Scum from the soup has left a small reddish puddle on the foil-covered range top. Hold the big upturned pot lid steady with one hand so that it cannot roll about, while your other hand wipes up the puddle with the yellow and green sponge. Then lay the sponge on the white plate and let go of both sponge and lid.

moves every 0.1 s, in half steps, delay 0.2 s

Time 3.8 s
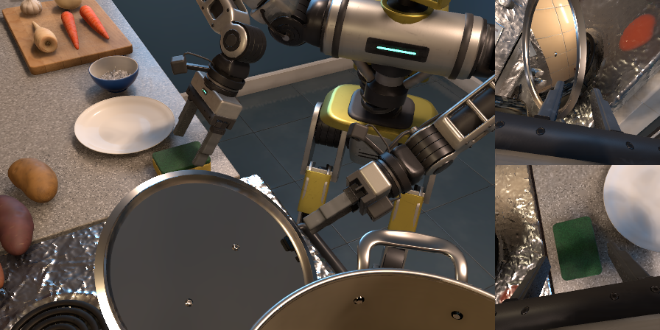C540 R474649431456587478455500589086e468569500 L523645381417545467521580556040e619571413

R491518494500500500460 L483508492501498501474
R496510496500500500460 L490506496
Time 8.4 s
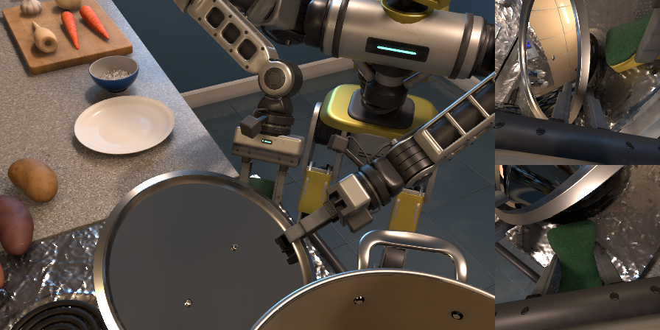C540 R505655404486586452404500528046e466580479 L518647379417544466519581556018e615574412

R466506517
R490504510
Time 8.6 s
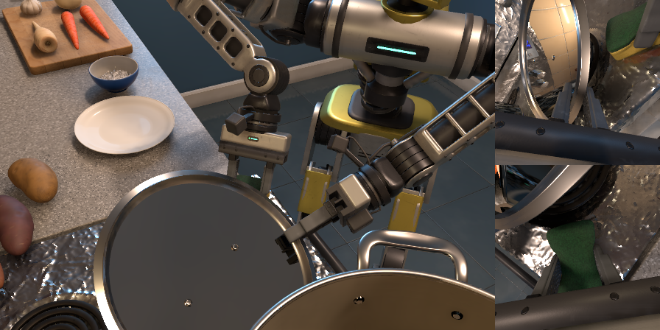C540 R499655406486586451404500527046e463581484 L518647379417544466519581556018e615574412

R517506500
R538506492
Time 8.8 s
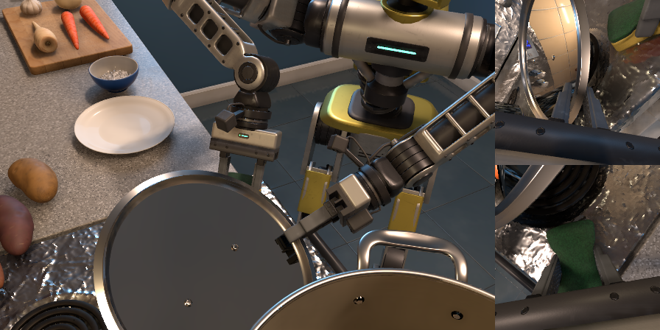C540 R498655407486586451404500527046e462582486 L518647379417544466519581556018e615574412

R551504485
R552504481e528490452
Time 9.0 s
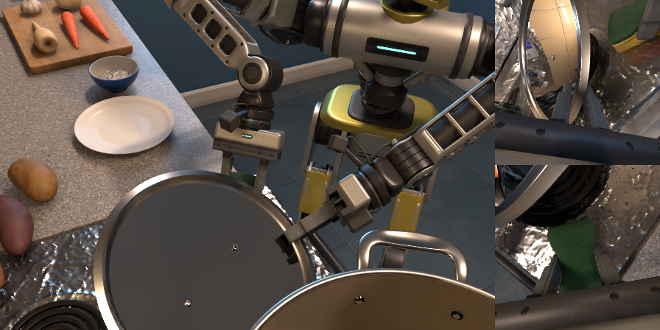C540 R502655406486586452404500528046e464580482 L518647379417544466519581556018e615574412

R534506483
R510504490
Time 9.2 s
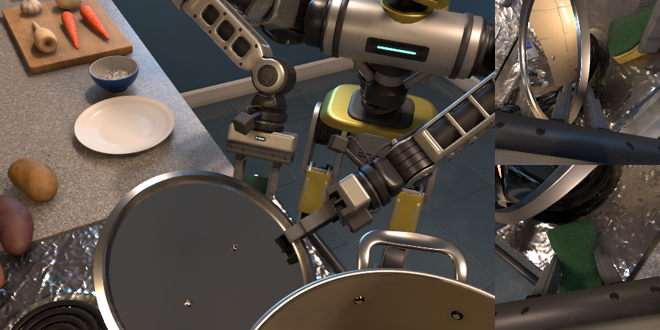C540 R508655404486586452404499528046e467579477 L518647379417544466519581556018e615574412

R483504500
R460504509
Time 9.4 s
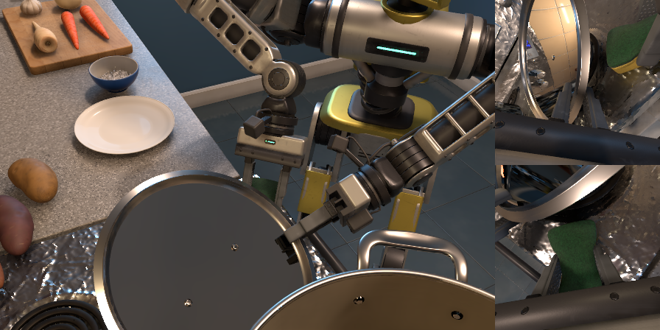C540 R508655403486586452404500528046e468578475 L518647379417544466519581556018e615574412

R446506518
R448504522
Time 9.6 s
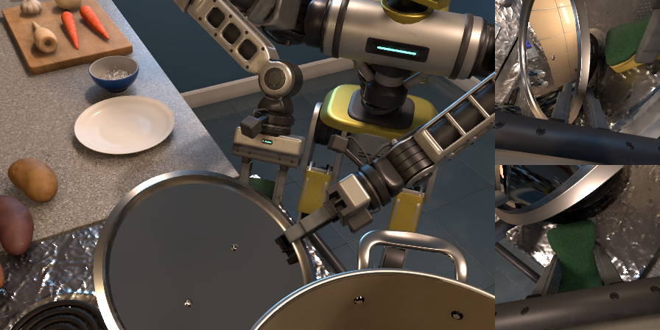C540 R503655404486586452404500528046e466580479 L518647379417544466519581556018e615574412

R458494520e481504545
R466482520
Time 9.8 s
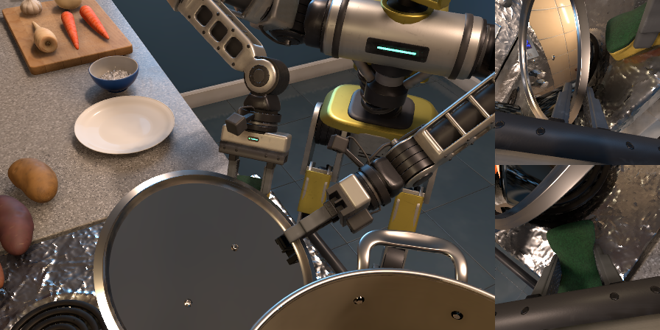C540 R499655406486586451404500527046e463581484 L518647379417544466519581556018e615574412

R466466529500504500500
R458456540500510500500
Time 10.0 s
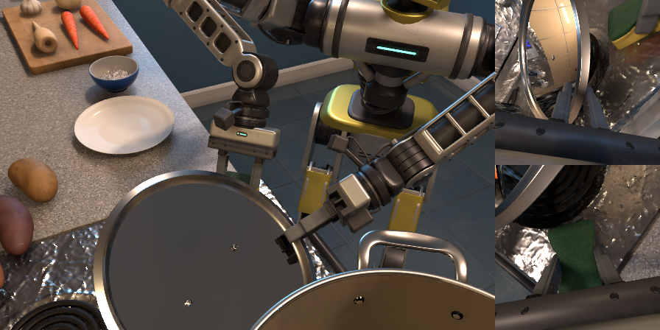C540 R495652409486587452404500528046e461581489 L518647379417544466519581556018e615574412

R444458557500518500500
R433468569501524501500
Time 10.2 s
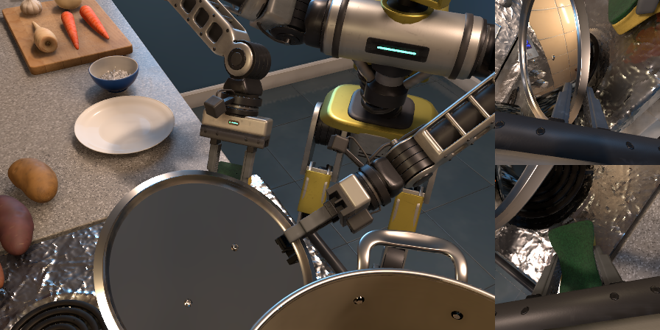C540 R491648413485586452405500531046e459582496 L518647379417544466519581556018e615574412

R434478570501524501500
R445482559500522500500
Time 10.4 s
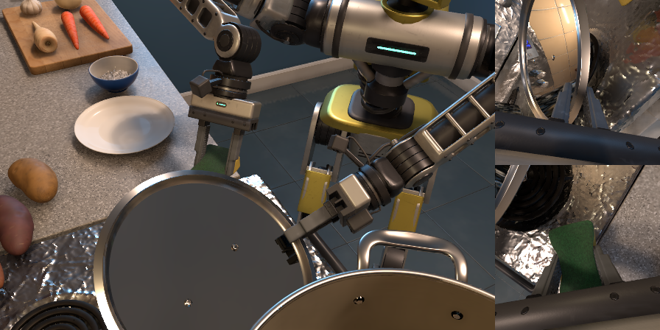C540 R482643422479586454409500541046e457586506 L518647379417544466519581556018e615574412

R466490534
hold
